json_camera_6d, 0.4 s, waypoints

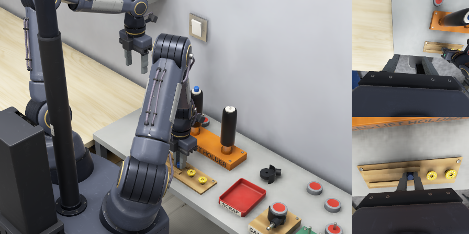R 13 154 1877, -1 82 58, 72 41 -57, 17. L -132 -172 1887, -1 81 58, 72 41 -56, 66. Base. Camera 1240, 1 -81 -58
{"right": {"position": [0.013, 0.154, 1.877], "rotation": [0.699, -0.408, 0.588, 0.715, 0.411, -0.565], "gripper": 0.017}, "left": {"position": [-0.132, -0.172, 1.887], "rotation": [0.698, -0.410, 0.587, 0.716, 0.413, -0.563], "gripper": 0.066}, "base": [0.000, 0.000, 0.000]}

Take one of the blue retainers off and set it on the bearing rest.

{"right": {"position": [0.013, 0.158, 1.879], "rotation": [0.698, -0.408, 0.588, 0.716, 0.413, -0.563], "gripper": 0.000}, "left": {"position": [-0.132, -0.172, 1.887], "rotation": [0.698, -0.410, 0.588, 0.716, 0.413, -0.562], "gripper": 0.066}, "base": [0.000, 0.000, 0.000]}
